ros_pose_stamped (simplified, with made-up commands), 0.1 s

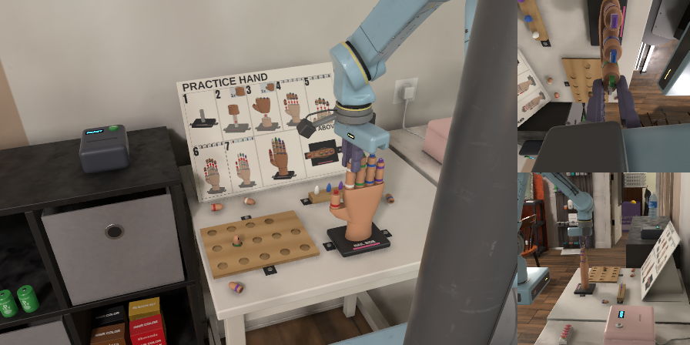R 427 2 200, 0 0 -100, -97 -23 0, 15. Base. Camera -216 359 608, 83 -23 -51, -28 -96 -3
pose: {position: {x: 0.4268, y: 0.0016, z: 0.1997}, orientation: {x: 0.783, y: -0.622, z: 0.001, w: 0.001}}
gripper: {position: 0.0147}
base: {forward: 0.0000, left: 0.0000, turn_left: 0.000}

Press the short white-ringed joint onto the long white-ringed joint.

pose: {position: {x: 0.4269, y: 0.0016, z: 0.2001}, orientation: {x: 0.783, y: -0.622, z: 0.002, w: 0.002}}
gripper: {position: 0.0091}
base: {forward: 0.0000, left: -0.0001, turn_left: 0.000}
